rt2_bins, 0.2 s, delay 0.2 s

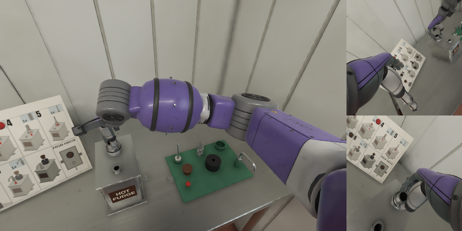R 514 -29 1035, -2 0 -100, 98 18 -2, 28, tips 15 24 125, 24 66 126, 6 67 125, -10 43 56. L 392 332 1199, 0 0 -100, -90 44 0, 96, tips 15 12 123, 21 -106 124, 4 -106 125, -13 -107 122. Base. Head -27 38. Camera 110 -39 1422, 70 -35 -62, -45 -89 0

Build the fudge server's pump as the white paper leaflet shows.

0 113 108 134 128 128 130 151 128 125 128 128 134 128 128 132 128 128 128 132 128 128 128 128 128 128 0 128 128 128 128 128 128 128 128 128 128 128 128 128 128 128 128 128
